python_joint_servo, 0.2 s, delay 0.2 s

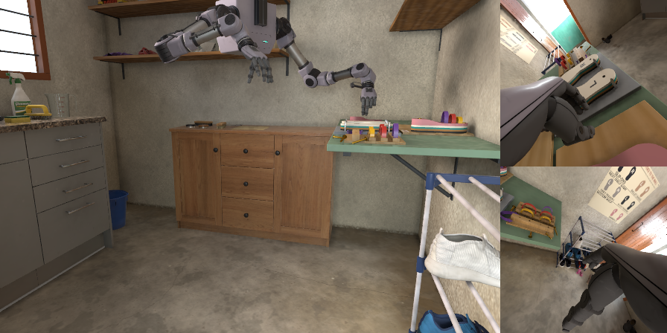R joints 0 59 127 -135 77 -148, 412 -311 1102, 0 0 -100, 100 0 0, 96, tips 15 -12 123, 26 105 124, 5 106 125, -16 106 122, -40 102 103. L joints 14 33 86 65 -81 -58, 497 395 947, 1 -1 -100, -55 84 -1, 31, tips 15 -24 124, 23 -70 125, 5 -70 125, -11 -40 65, -27 -38 59. Torso joints 588. Base. Camera 1391 -1272 1049, -72 66 -22, 68 73 0
right.servo_j([-0.002, 1.034, 2.223, -2.360, 1.337, -2.576])
right.gripper.move(0.096)
right.move_thumb(0.015, -0.012, 0.123)
right.move_index(0.026, 0.105, 0.124)
right.move_middle(0.005, 0.106, 0.125)
right.move_ring(-0.016, 0.106, 0.122)
right.move_little(-0.040, 0.102, 0.103)
left.servo_j([0.247, 0.583, 1.504, 1.137, -1.412, -1.019])
left.gripper.move(0.031)
left.move_thumb(0.015, -0.024, 0.124)
left.move_index(0.023, -0.070, 0.125)
left.move_middle(0.005, -0.070, 0.125)
left.move_ring(-0.011, -0.040, 0.065)
left.move_little(-0.027, -0.038, 0.059)
torso.move(0.588)
base.move(0.000, 0.000, 0.000)

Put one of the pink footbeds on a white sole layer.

right.servo_j([-0.002, 1.034, 2.224, -2.360, 1.337, -2.575])
left.servo_j([0.229, 0.673, 1.528, 1.224, -1.406, -1.001])
left.gripper.move(0.049)
left.move_thumb(0.015, -0.013, 0.124)
left.move_index(0.024, -0.080, 0.125)
left.move_middle(0.005, -0.080, 0.125)
left.move_ring(-0.011, -0.040, 0.066)
left.move_little(-0.027, -0.038, 0.060)
